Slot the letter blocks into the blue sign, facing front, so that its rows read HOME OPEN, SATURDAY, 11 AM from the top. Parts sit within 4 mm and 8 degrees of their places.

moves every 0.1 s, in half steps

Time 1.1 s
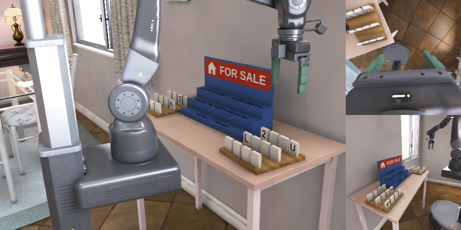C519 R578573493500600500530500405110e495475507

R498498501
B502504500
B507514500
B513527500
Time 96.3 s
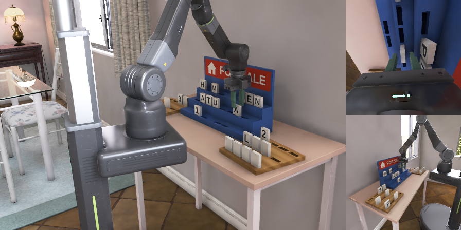C519 R566628626500600501585500553034e518494599

R510468451500502500500
R515482429
R517492414500504500500
R519500398
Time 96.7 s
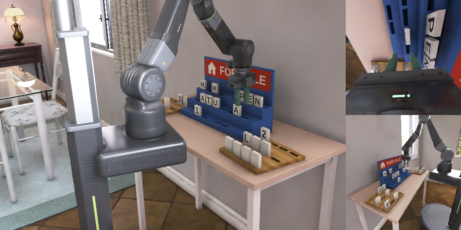C519 R568623614500600501585500552034e519490590

R520508388499504498500
R521516383499504498500
R523520382498504501500
R521522383498506501500
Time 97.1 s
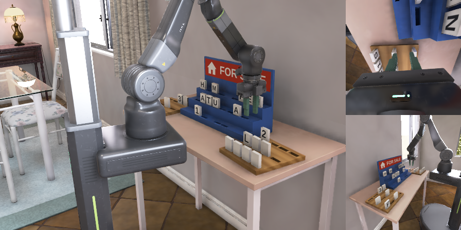C519 R574626587500600501587500549034e525489579

R519524384
R518524392499504498500
R518524404499504498500
R514520420
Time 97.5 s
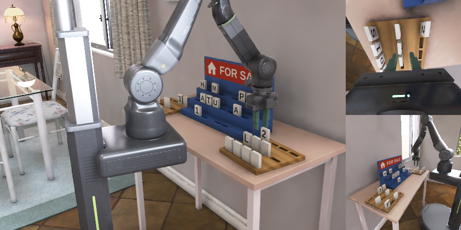C519 R578632563500600501589500546034e534492567

R511516439497502499500
R505510464
R499504484500502500500
hold
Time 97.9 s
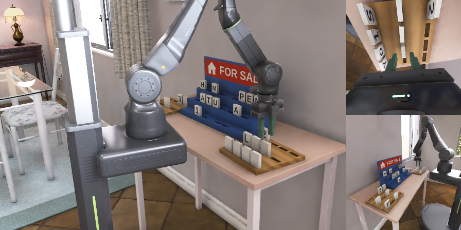C519 R580635554500600500589500545034e538494563

hold
R500498500
hold
hold
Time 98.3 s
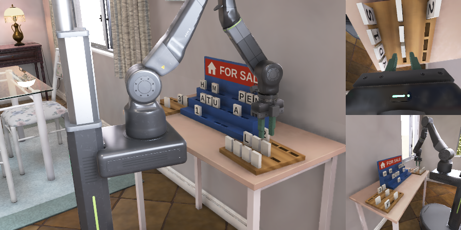C519 R580634553500600500589500545034e538494562

hold
R497500502
R495500503
hold
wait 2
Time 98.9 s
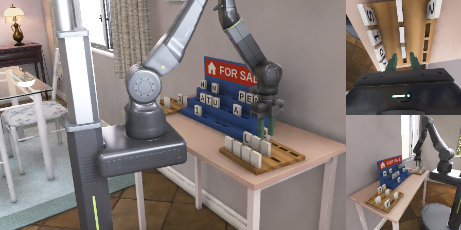C519 R579635554500600500589500545034e538494563

R499516498
R499534498
R500542500
R498538501500500500466
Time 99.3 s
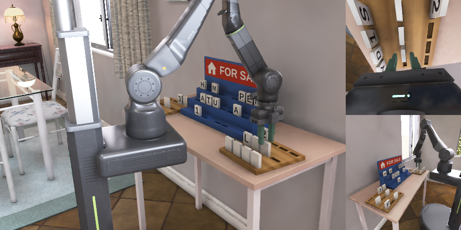C519 R580642554500600500589500545034e543498564

R497526499
R497512499
R497504499
hold
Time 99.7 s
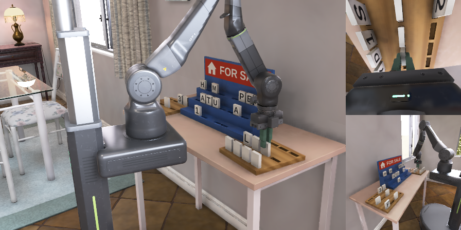C519 R580645554500600500589500545011e546501564

hold
R498482501
R498462501
R497448499
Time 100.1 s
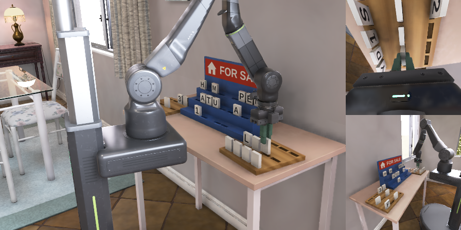C519 R580640554500600500589500545011e543498564

R500442500499502498500
R502434503498516497500
R505428511497532495500
R498432534497548495500
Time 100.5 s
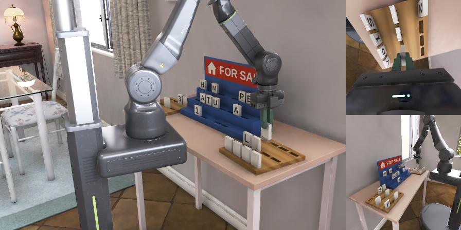C519 R580625556503600498596498528011e531489563

R489440559499560494500
R479448584500572493500
R472456602505582492500
R468466615509590492500
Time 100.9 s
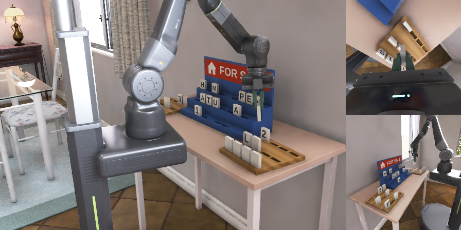C519 R576614576507600497596492472011e518483569

R465474621512596493500
R463482622513596494500
R463486622514596496500
R461490623517598497500
